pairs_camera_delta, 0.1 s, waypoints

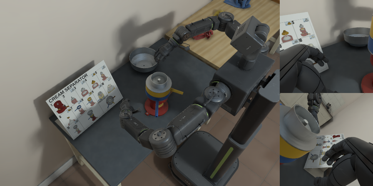R 126 -193 1456, -32 59 74, -72 35 -60, 34, tips 13 16 105, 18 63 106, 4 63 106, -10 63 102, -23 65 92. L -46 77 1414, 39 11 91, 58 74 -34, 64, tips 13 -1 104, 19 -78 105, 5 -78 105, -8 -34 56, -18 -32 50. Base. Camera 2117, 0 -60 -80

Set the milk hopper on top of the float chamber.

R: position x=+10 y=-40 z=+80 rotation rx=-2.1 ry=+1.8 rz=+11.0 grip=-1 thumb thumb_x=-1 thumb_y=+0 thumb_z=+0 index index_x=+0 index_y=+1 index_z=+0 middle middle_x=+0 middle_y=+0 middle_z=+0 ring ring_x=+0 ring_y=+0 ring_z=+0 little little_x=+0 little_y=+0 little_z=+0 | L: position x=+0 y=+0 z=+0 rotation rx=-0.1 ry=+0.6 rz=+0.2 grip=-1 thumb thumb_x=-1 thumb_y=+0 thumb_z=+0 index index_x=+0 index_y=+0 index_z=+0 middle middle_x=+0 middle_y=+0 middle_z=+0 ring ring_x=+0 ring_y=+0 ring_z=+0 little little_x=+0 little_y=+0 little_z=+0 | base forward=+0 left=-1 turn_left=+0.0
